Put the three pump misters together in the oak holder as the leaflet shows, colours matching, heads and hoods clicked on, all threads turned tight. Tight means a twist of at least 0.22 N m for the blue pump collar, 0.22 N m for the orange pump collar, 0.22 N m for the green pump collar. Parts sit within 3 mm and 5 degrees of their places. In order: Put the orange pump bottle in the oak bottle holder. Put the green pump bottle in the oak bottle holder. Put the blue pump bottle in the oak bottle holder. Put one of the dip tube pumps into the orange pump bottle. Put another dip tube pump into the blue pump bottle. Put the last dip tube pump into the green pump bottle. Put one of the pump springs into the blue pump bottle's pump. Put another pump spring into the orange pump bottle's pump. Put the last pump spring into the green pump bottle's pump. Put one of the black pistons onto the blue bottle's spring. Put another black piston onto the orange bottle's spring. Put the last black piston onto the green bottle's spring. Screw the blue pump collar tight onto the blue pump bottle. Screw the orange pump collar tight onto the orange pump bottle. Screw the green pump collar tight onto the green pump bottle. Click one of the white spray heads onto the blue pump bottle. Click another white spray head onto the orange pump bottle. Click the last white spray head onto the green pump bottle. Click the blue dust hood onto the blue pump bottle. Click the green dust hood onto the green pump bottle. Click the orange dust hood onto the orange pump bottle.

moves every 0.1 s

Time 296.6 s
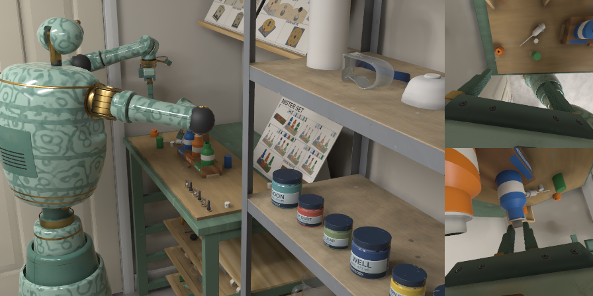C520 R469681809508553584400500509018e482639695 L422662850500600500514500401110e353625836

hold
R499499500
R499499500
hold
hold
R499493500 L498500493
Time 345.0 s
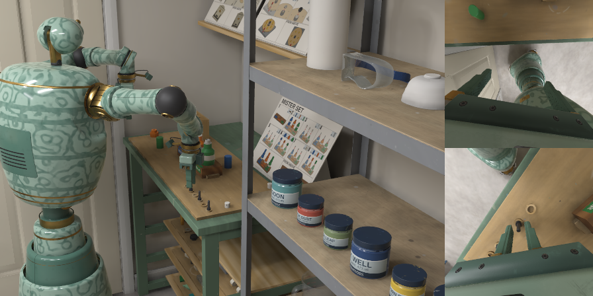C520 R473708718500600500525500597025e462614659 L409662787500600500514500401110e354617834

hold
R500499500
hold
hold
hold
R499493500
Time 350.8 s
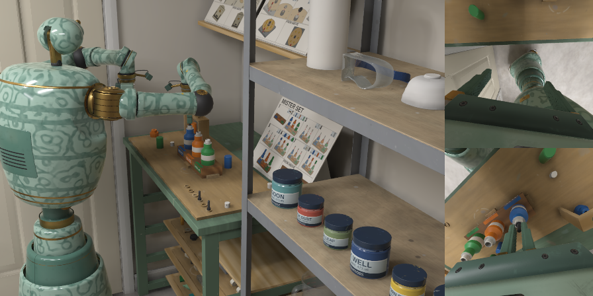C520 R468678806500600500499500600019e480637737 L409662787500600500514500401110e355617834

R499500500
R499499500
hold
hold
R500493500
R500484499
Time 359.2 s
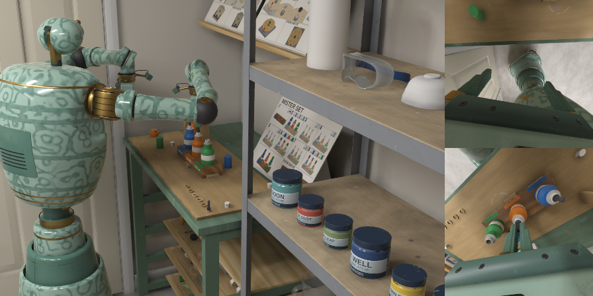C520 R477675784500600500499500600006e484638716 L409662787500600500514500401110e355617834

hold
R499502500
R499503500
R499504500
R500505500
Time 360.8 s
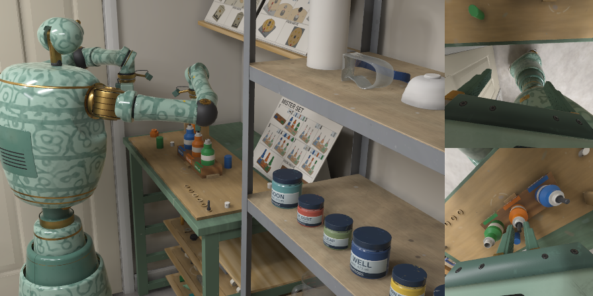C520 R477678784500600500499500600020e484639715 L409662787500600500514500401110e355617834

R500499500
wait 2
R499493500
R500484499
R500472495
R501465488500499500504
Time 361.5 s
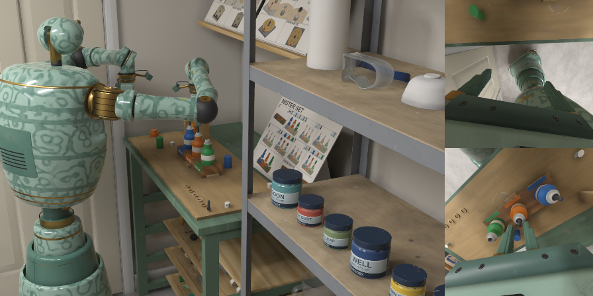C520 R477671784500600500499500600020e484636715 L409662787500600500514500401110e355617834

R503475473500498500500
R504493458499497501500
R505507451500497501500
R505515451500497500500
R505518452499496500500
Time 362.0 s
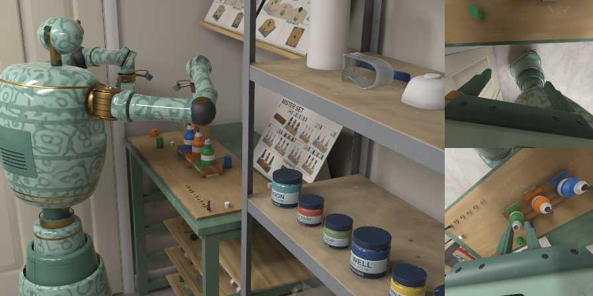C520 R479668762500600501494499600024e482632693 L409662787500600500514500401110e355617834

R504518452500496501500
R504517452500497501500
R505517452500497500500
R505517452500497500500
R505517453500497500500e468485461
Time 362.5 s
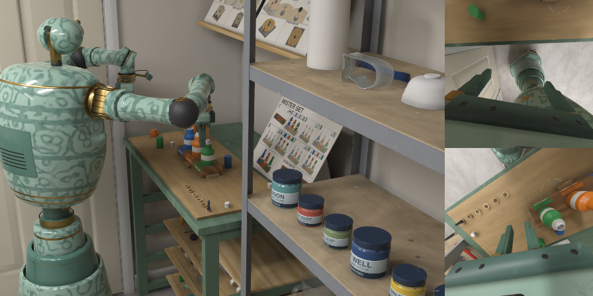C520 R482678735500600500487500599024e468624665 L409662787500600500514500401110e354617834

R505517453500497500500e467488465
R505517453500497500500e466488469
R505517452500497500500e467488475
R505518453500497500500e468491478
R506517453500497500500e470493481
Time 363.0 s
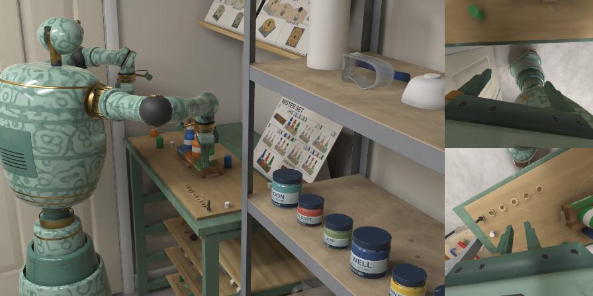C520 R485688709500600500481499598024e450617648 L409662787500600500514500401110e354617834

R506517453500497500500e472495484
R506517454500497499500e475496487
R505518456500497499500e479498490
R504518463499497499500e485500493
R503517472499498500500
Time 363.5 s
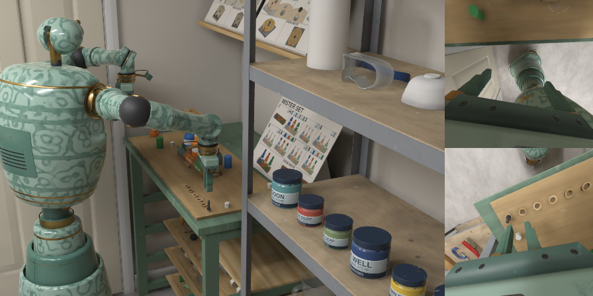C520 R488698684500600500474500597024e437616642 L409662787500600500514500401110e354617834

R502513483
R501509493
R500505498
hold
hold
hold
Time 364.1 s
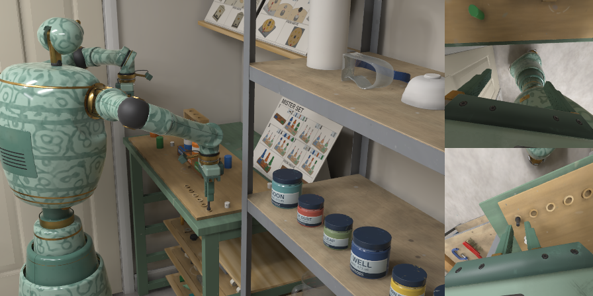C520 R489703680500600500474500596024e437617641 L409662787500600500514500401110e355617834

hold
R499506500
R499512499500499499500
R500512499
R499509500
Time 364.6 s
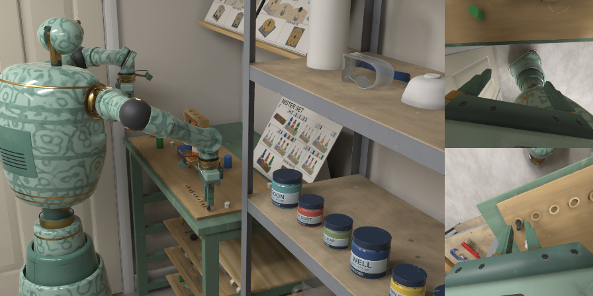C520 R488707679500600500473500596024e438618642 L409662787500600500514500401110e355617834

R499505500
hold
hold
R500499500500500500476
hold
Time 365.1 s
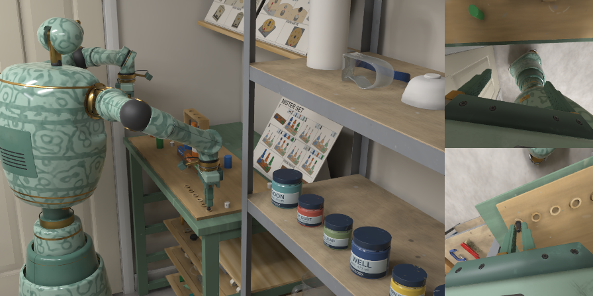C520 R488708679500600500473500596006e438619642 L409662787500600500514500401110e355617834

hold
hold
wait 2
R499492501
R499484503
R499477515e499497500
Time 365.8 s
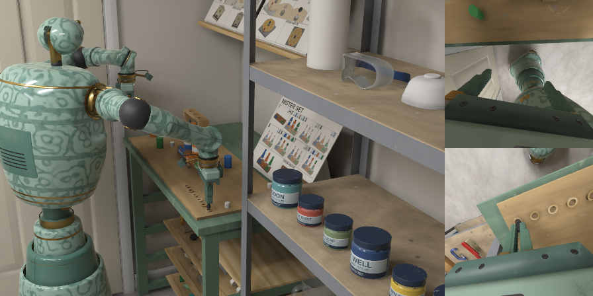C520 R488705680500600500473500596006e437617641 L409662787500600500514500401110e355617834

R499473528
R498474539500500501500
R498478546
R498480549
R498479549
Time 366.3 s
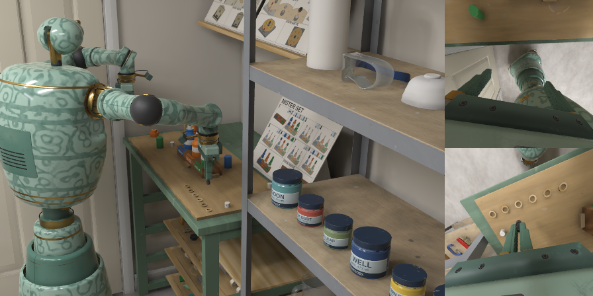C520 R488692702500600500473500596006e447616647 L409662787500600500514500401110e355617834

R498479549e532510521
R498480549
R499479548
R499479548
R498480549
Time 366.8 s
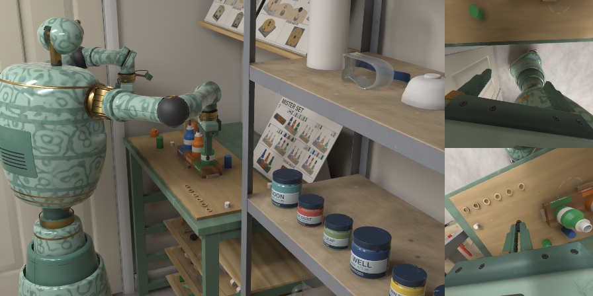C520 R487681726500600500473500596006e465622661 L409662787500600500514500401110e355617834

R498480549
R499480548
R499481546499499500500
R499485541
R499491535500500499500
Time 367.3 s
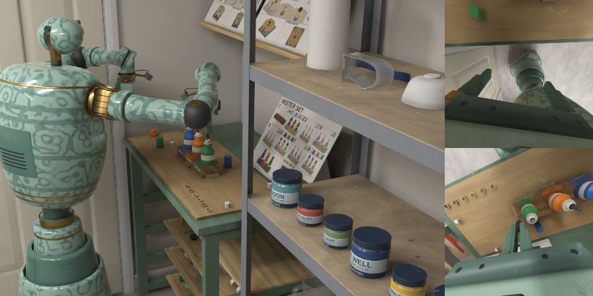C520 R487670755499600500473500596006e480632686 L409662787500600500514500401110e355617834

R499499523
R499504511
R500504503
hold
hold
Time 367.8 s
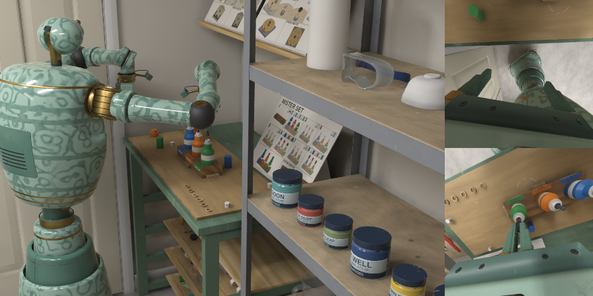C520 R487671762500600500473500596006e482634693 L409662787500600500514500401110e355617834

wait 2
R500500501
R500502501
R499503500
R499504499
R500504500
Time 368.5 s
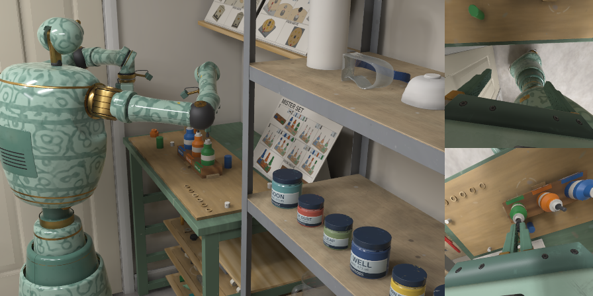C520 R486673762500600500473500596006e482635693 L409662787500600500514500401110e355617834

R500504500
R499504500
R499504500
hold
R500501500
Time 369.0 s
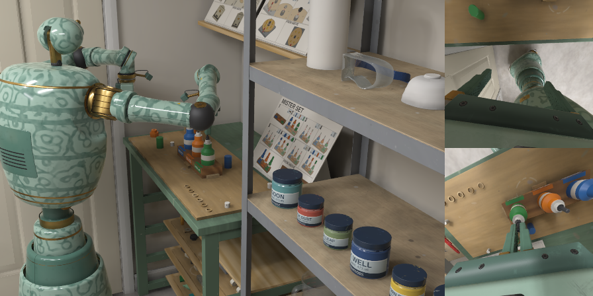C520 R487675762500600500473500596006e482635692 L409662787500600500514500401110e355617834

R500501500
R499502499
R499504499
R500504500
R500504500
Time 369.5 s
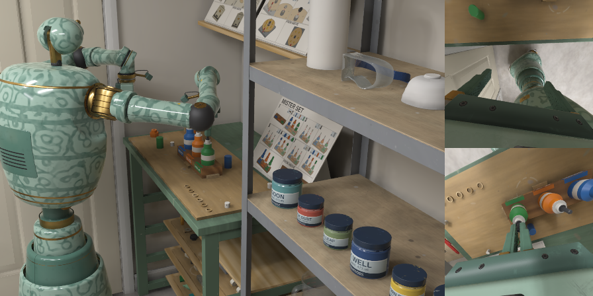C520 R487677762500600500473500596006e481636692 L409662787500600500514500401110e355617834

R499505500
R499504500
R499503500
R500500500
hold
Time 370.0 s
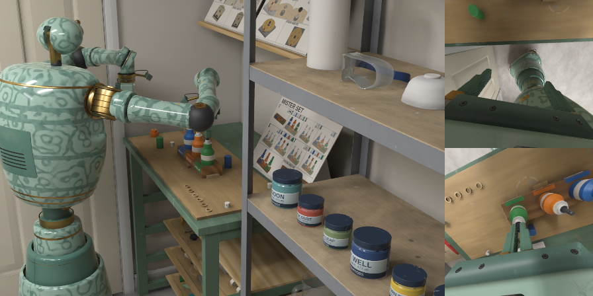C520 R487678762500600500473500596006e481636692 L409662787500600500514500401110e355617834

hold
hold
R499500500
hold
R500500500500500500513
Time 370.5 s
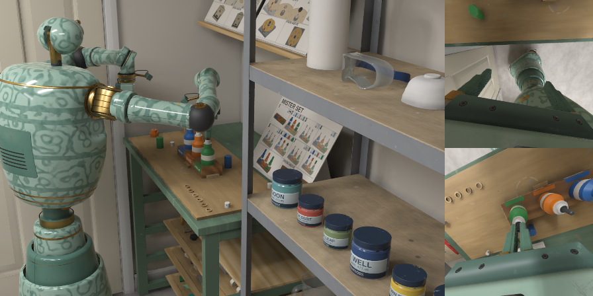C520 R487678762500600500473500596006e481636692 L409662787500600500514500401110e355617834

hold
hold
hold
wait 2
R499495499
R499489499
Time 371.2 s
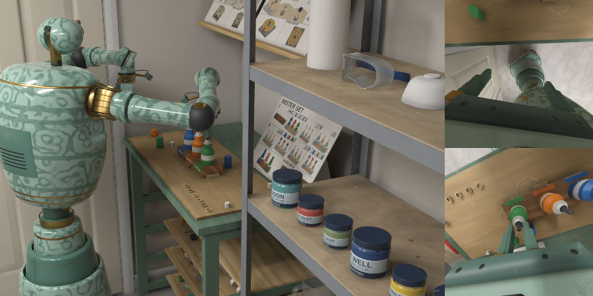C520 R487677762500600500473500596019e481636692 L409662787500600500514500401110e355617834

R500484500
R500482500
R500485500
R500490500
hold
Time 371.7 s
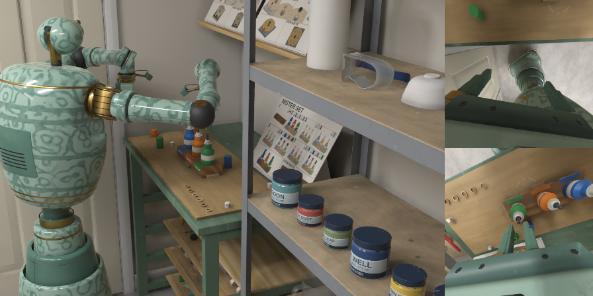C520 R487670762500600500473500596019e482634693 L409662787500600500514500401110e355617834

hold
hold
hold
R498499500501499500500
R497500502501498501500
R495500504502496502500
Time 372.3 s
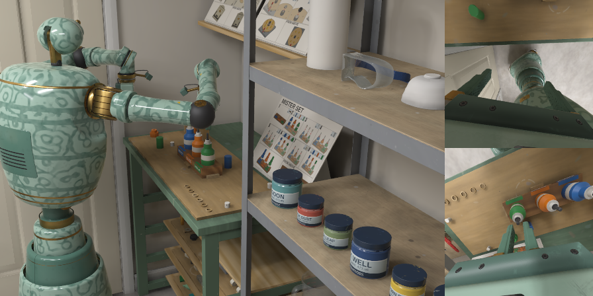C520 R486670763499600501471498596019e482634693 L409662787500600500514500401110e355617834

R493500507504495503500
R490500509505494503500e500498499
R487499510506493504500e500497500
R484498512507492506500e500498500
R482498515508491507500e500499499
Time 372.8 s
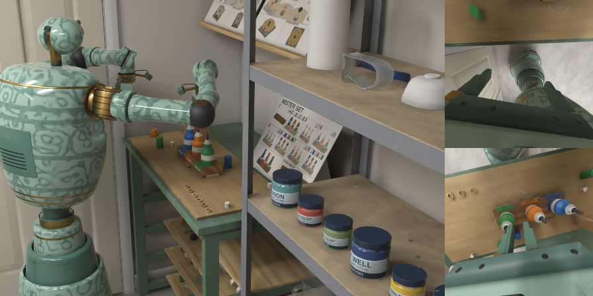C520 R479670769489599511459485590019e482634693 L409662787500600500514500401110e355617834

R479497517510490508500e500499500
R475495518512490510500e500499500
R471492520513491511500e500499499
R469488522515492513500e500500499
R466484523516493514500e500498500
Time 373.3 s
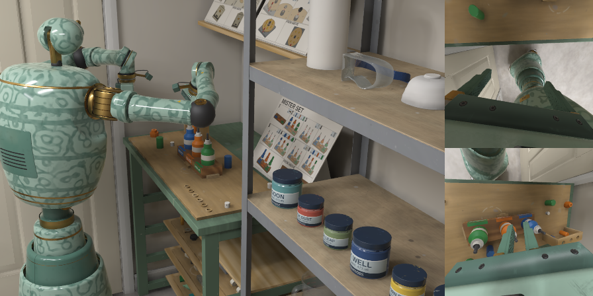C520 R464666780467589531451456575019e482633694 L409662787500600500514500401110e355617834

R464480523517494516500e500499499
R464475524518495518500e500498500
R465469524518498520500e500498499
R467463524518501522500e499499499
R471459524518504524500e499498497
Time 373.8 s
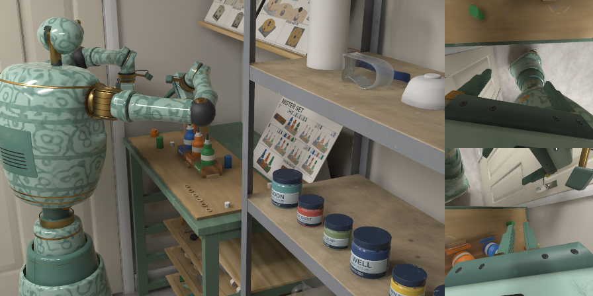C520 R445650794439558554470420552019e482633694 L409662787500600500514500401110e354617834

R477456523518507525500e499498497
R485454523516510526500e500499498
R495453524514512527500e500499499
R504454524511515529500e500499499
R513459523508519529500e500498498
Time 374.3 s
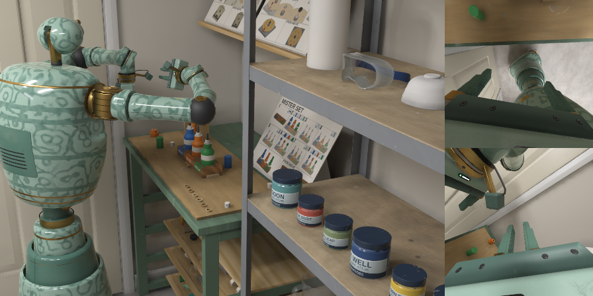C520 R442625808438508578525408529019e482631694 L409662787500600500514500401110e354617834

R523468522504521528500e500499498
R532477522500523528500e500499498
R538488521496524529500e500498500
R542500518492525529500
R544511515488525528500
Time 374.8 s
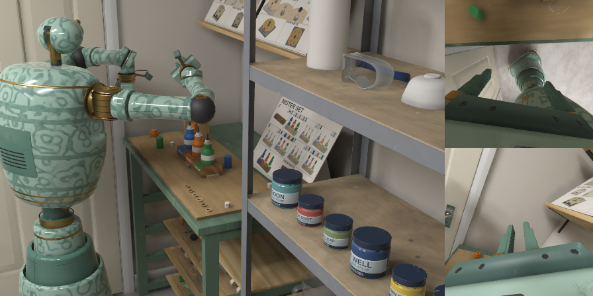C520 R461618819480491597577437510019e482630694 L409662787500600500514500401110e354617834

R543521511484524528500e501496502
R540532505481524528500
R534541499479523526500
R527546492477521524500
R520549486475520523500
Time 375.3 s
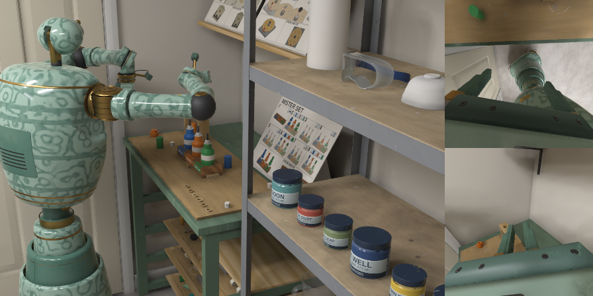C520 R480639819518528594597482487019e483628696 L409662787500600500514500401110e355617834

R513547482475519523500e501489507
R508541478476518524500e501487507
R505534475477519523500e501487508
R502528474478519522500e501487510
R500519473480520521500e500484509 Le500500500
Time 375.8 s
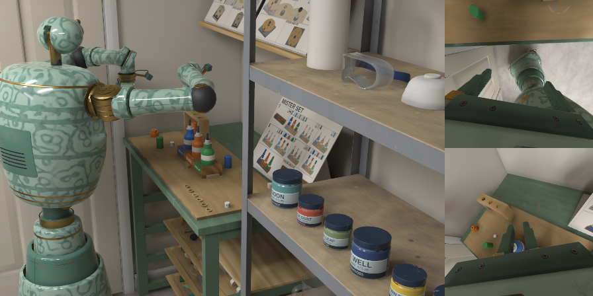C520 R484658806524572565588512454019e483622699 L409662787500600500514500401110e354616834

R497514472481519520500e499483508 Le501501500
R496509472481518517500e499484507
R495504471482517515500e498484506
R493500472484516513500e497482505
R493498473485515511500e497484504
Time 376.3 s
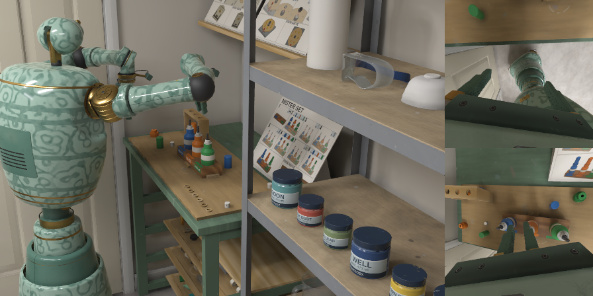C520 R481662791514594532563517424019e482614702 L409662787500600500514500401110e355617834

R493495475485513509500e497485504
R493493477487511508500e497487503
R494492479489510507500e497489502
R494492481490509505500e497489502
R495493484491507504500e497489502
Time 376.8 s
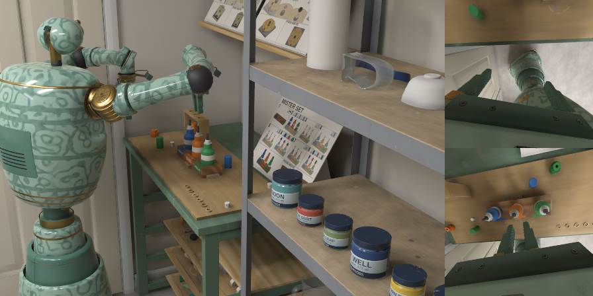C520 R477658779505599510546506412019e480607702 L409662787500600500514500401110e355617834

R496492487492506504500
R496493489494505503500
R497495491496504502500
R498496494497502502500
R499497497498501501500
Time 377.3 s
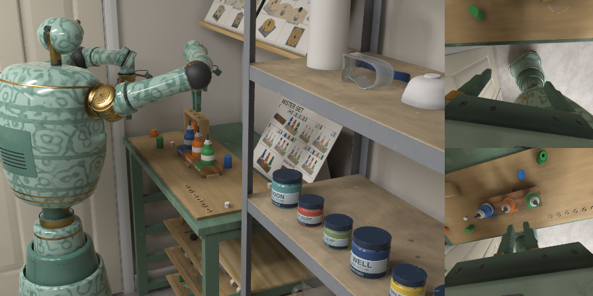C520 R476656775500600501540501408019e479604702 L409662787500600500514500401110e354617834

hold
hold
hold
B500500496
B501501489
R500500499 B503502481
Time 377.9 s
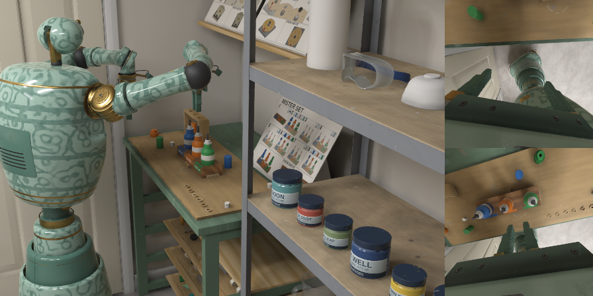C520 R476656773500600500538500408019e479604701 L410662786500600500512500401110e356617834

B504503472
B504504464
B505504457
R499499499 B506505450
B506506443
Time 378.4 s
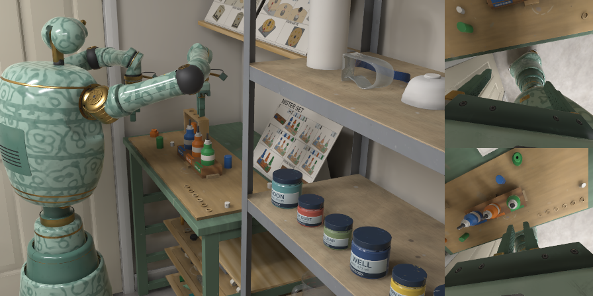C520 R480656759500600500526500403019e473604685 L416662780500600500500500400110e371617834

B507506437
B508507432
B509507428
B509507424
B509508422
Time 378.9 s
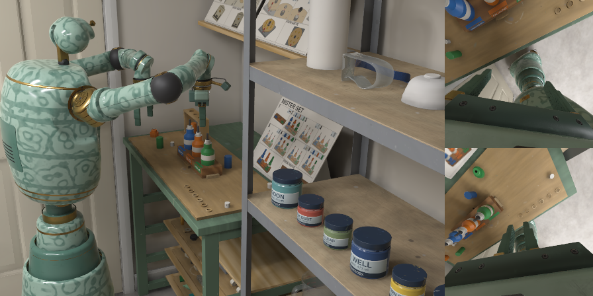C520 R483656725500600500497500400019e456604658 L428662765500600500471500404110e398617830

B510508420
B510508419
B510508420
B510507421
B509507422
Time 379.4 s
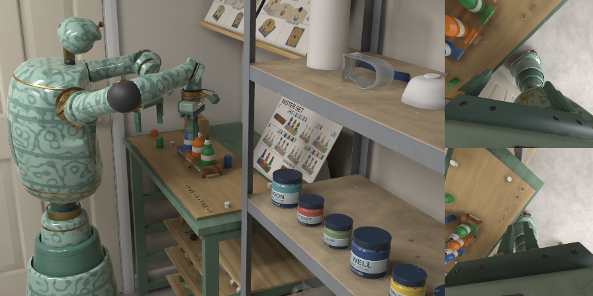C520 R475656691500600500467500406019e429604635 L434662745500600500443500418110e425617816

B509507425
B508507429
B508507434
B507506439
B506505445
